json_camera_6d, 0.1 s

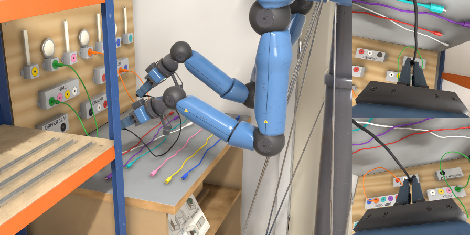R -126 -92 1811, -64 59 49, -38 31 -87, 11. L -182 23 1662, -79 38 48, -38 30 -87, 11. Base. Camera 690, -2 -95 -32
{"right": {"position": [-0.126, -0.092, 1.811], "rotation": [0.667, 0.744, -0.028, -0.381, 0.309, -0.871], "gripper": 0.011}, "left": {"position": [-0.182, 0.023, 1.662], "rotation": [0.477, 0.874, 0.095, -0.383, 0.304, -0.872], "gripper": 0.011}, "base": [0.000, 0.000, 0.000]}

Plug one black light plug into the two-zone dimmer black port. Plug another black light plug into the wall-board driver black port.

{"right": {"position": [-0.126, -0.093, 1.811], "rotation": [0.667, 0.744, -0.029, -0.382, 0.309, -0.871], "gripper": 0.000}, "left": {"position": [-0.182, 0.023, 1.662], "rotation": [0.477, 0.874, 0.095, -0.382, 0.304, -0.873], "gripper": 0.000}, "base": [0.000, 0.000, 0.000]}
